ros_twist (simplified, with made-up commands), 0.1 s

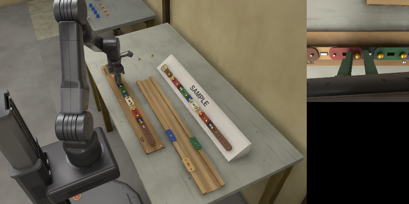R 345 379 45, 0 0 -100, 8 -100 0, 22. Base. Camera 83 -791 1020, 26 67 -70, 91 -41 -5

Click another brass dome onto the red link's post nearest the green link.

twist: {linear: {x: 0.000, y: -0.002, z: 0.030}, angular: {x: 0.00, y: 0.00, z: 0.00}}
gripper: {position: 0.022}
cmd_vel: {linear: {x: 0.000, y: 0.000}, angular: {z: 0.00}}
